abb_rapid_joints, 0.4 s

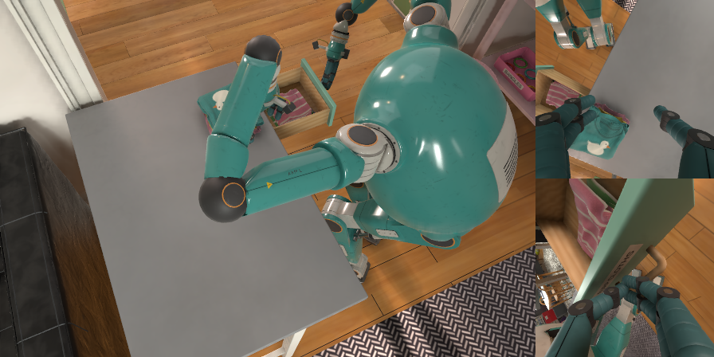R joints 97 99 -98 130 -62 32 -74, 348 -208 639, -8 60 -80, 11 -79 -61, 0, tips 0 -4 144, 12 5 146, -12 5 146. L joints 122 91 -50 136 122 -102 -19, 348 225 902, 0 0 -100, 13 99 0, 80, tips 0 49 146, 12 -48 146, -12 -47 147. Torso joints 272. Base. Camera 36 772 1740, 23 -44 -87, -87 -50 2
T_ROB_R: MoveAbsJ [97.2,99.5,-98.5,129.7,-62.2,32.1,-74.1], vmax, fine, tool0;
T_ROB_R: g_MoveTo 0.0;
T_ROB_R: Set_thumb [0.0,-3.5,144.4];
T_ROB_R: Set_index [11.5,4.7,146.0];
T_ROB_R: Set_middle [-11.5,5.4,146.2];
T_ROB_L: MoveAbsJ [121.5,91.4,-50.4,135.6,122.2,-101.8,-18.9], vmax, fine, tool0;
T_ROB_L: g_MoveTo 79.5;
T_ROB_L: Set_thumb [0.0,49.0,145.6];
T_ROB_L: Set_index [11.5,-47.9,146.4];
T_ROB_L: Set_middle [-11.5,-47.4,147.0];
Set_torso [272.1];
Set_base [0.0,0.0,0.0];

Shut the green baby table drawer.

T_ROB_R: MoveAbsJ [96.7,96.9,-97.6,129.2,-63.1,29.0,-70.0], vmax, fine, tool0;
T_ROB_R: Set_thumb [0.0,-1.4,144.3];
T_ROB_R: Set_index [11.5,3.0,145.8];
T_ROB_R: Set_middle [-11.5,5.2,145.3];
T_ROB_L: MoveAbsJ [121.5,91.4,-50.4,135.5,122.1,-101.8,-19.0], vmax, fine, tool0;
T_ROB_L: g_MoveTo 79.9;
T_ROB_L: Set_index [11.5,-47.8,147.0];
T_ROB_L: Set_middle [-11.5,-47.8,147.0];
Set_base [0.0,0.1,0.0];
